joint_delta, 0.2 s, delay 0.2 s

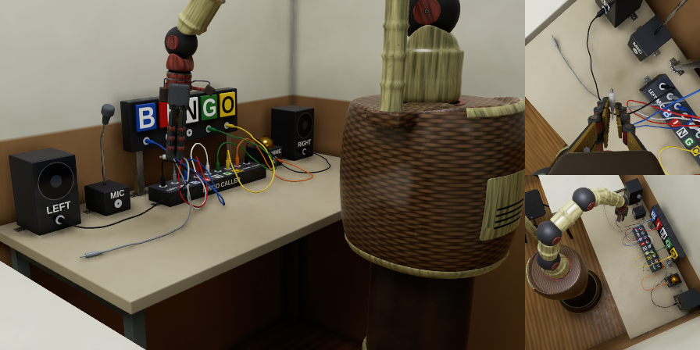R joints -30 23 47 73 6 31 -37, 556 328 970, 4 9 -100, 88 -47 0, 10. Torso joints 388. Base. Camera -697 1089 1308, 73 -62 -27, -65 -76 0

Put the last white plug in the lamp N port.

R610481492520470509633490 B500500500
